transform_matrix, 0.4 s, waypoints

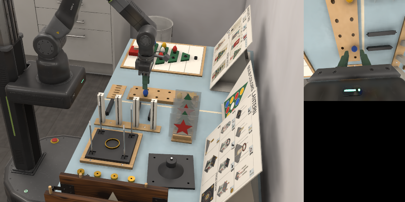R 498 -46 80, 0 0 -100, 0 -100 0, 36. Base. Camera 760 -1529 1041, -13 81 -57, 98 17 2
matrix: 1.000 -0.002 0.002 0.498 -0.002 -1.000 0.003 -0.046 0.002 -0.003 -1.000 0.080; gripper: 0.036
base: 0.000 0.000 0.000

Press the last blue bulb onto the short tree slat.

matrix: 1.000 -0.003 0.002 0.498 -0.003 -1.000 -0.006 -0.046 0.002 0.006 -1.000 0.064
